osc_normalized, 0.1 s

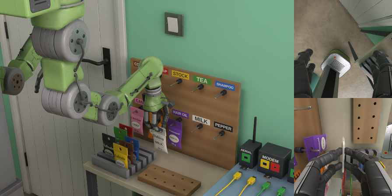R 568 -186 176, 15 -1 -99, -98 10 -15, 0, tips 18 -6 147, 18 9 146, -18 7 147, -18 -8 146. L 515 275 266, 0 0 -100, 63 -78 0, 126, tips 18 74 147, 18 -74 147, -18 -74 147, -18 74 147. Base. Camera -792 -1027 1011, 76 50 -41, 54 -84 -3

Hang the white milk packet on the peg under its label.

[0.030, -0.181, -0.004, -0.004, -0.074, 0.002, 1.00, 0.000, 0.000, 0.000, 0.000, 0.000, 0.000, 0.000, 0.000, 0.000, 0.000, 0.000, 0.000, 0.000, -0.002, 0.000, 0.000, 0.000, 0.000, -1.00, 0.000, 0.000, 0.000, 0.000, 0.000, 0.000, 0.000, 0.000, 0.000, 0.000, 0.000, 0.000, 0.000, 0.000, 0.000]
